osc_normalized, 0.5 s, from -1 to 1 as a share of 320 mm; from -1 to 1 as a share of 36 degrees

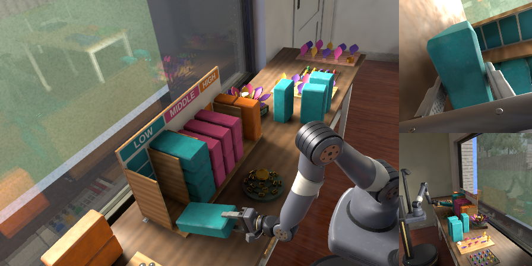R 490 293 150, 94 10 -31, 32 -3 95, 54. Base. Camera 69 848 1094, 52 -61 -60, -82 -55 -16

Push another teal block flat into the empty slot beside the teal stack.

[-0.028, -0.015, -0.087, -0.093, -0.137, -0.131, 0.06, 0.000, 0.000, 0.000]
